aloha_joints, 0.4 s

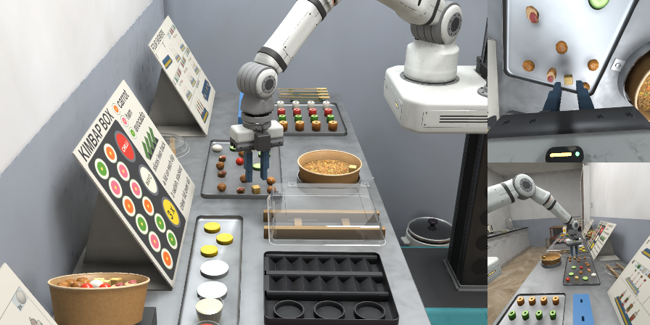R joints -43 59 71 1 50 111, 555 473 50, 0 1 -100, -93 -36 -1, 25. Torso joints 539. Base. Camera 558 1808 664, 2 -92 -40, -100 -2 0
[-0.743, 1.026, 1.234, 0.018, 0.864, 1.936, 0.23, 0.539, 0.000, 0.000, 0.000]

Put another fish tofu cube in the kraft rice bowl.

[-0.741, 1.054, 1.229, 0.016, 0.842, 1.961, 0.23, 0.539, 0.000, 0.000, 0.000]
